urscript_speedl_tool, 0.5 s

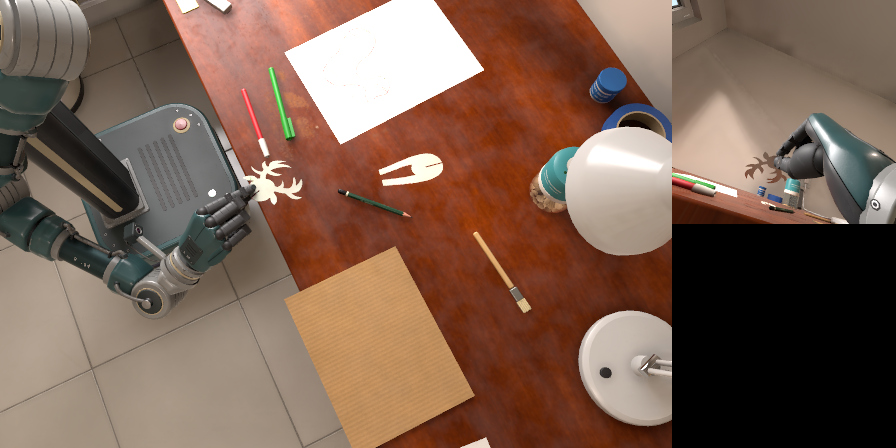R -146 820 295, 74 10 67, 16 -99 -2, 0, tips 15 39 125, 16 52 126, 6 44 70, -10 41 63, -21 40 56. Camera 1650, -1 96 29, 100 1 0

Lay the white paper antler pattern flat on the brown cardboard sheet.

speedl(in_tool([-0.145, 0.031, 0.013, -0.02, -0.40, 0.06]), a=5)
rq_move(255)
set_thumb([0.000, 0.000, 0.000])
set_index([0.000, 0.000, 0.000])
set_middle([0.000, 0.000, 0.000])
set_ring([0.000, 0.000, 0.000])
set_little([0.000, 0.000, 0.000])
